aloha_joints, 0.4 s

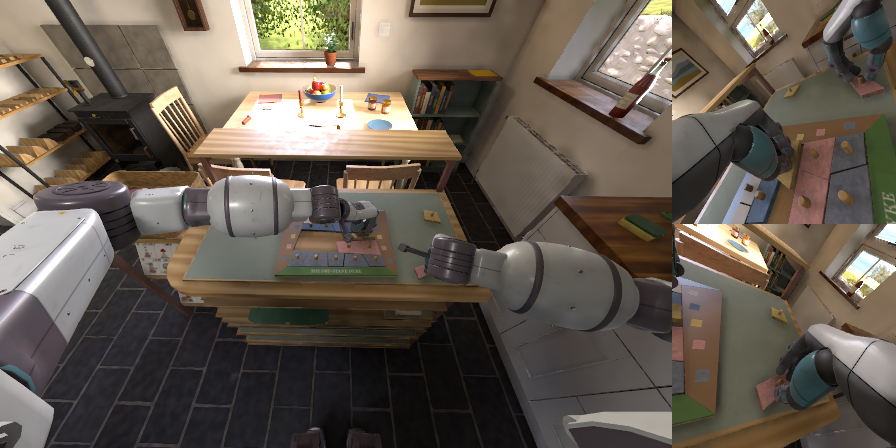R joints 57 65 -76 133 19 -93 104, 504 -297 51, 5 -5 -100, 82 -57 7, 17, tips 22 40 153, 33 78 154, 9 77 154. L joints 83 33 -96 108 39 -41 39, 630 -92 65, 15 -8 -99, -58 80 -15, 0, tips 21 -47 153, 34 -66 155, 9 -69 154. Torso joints 546. Base. Head 0 49. Camera 136 1 662, 66 0 -75, 0 -100 0
[1.457, 0.583, -1.683, 1.882, 0.682, -0.716, 0.673, 0.00, 0.021, -0.047, 0.153, 0.034, -0.066, 0.155, 0.009, -0.069, 0.154, 1.002, 1.132, -1.334, 2.323, 0.323, -1.631, 1.815, 0.15, 0.022, 0.040, 0.153, 0.033, 0.078, 0.154, 0.009, 0.077, 0.154, 0.546, 0.000, 0.000, 0.000, 0.002, 0.850]

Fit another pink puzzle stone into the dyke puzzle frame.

[1.435, 0.592, -1.675, 1.896, 0.635, -0.718, 0.691, 0.00, 0.022, -0.054, 0.151, 0.033, -0.063, 0.154, 0.009, -0.066, 0.153, 1.009, 1.128, -1.361, 2.311, 0.310, -1.619, 1.829, 0.04, 0.022, 0.047, 0.153, 0.033, 0.072, 0.154, 0.009, 0.069, 0.154, 0.546, 0.000, 0.000, 0.000, 0.001, 0.848]
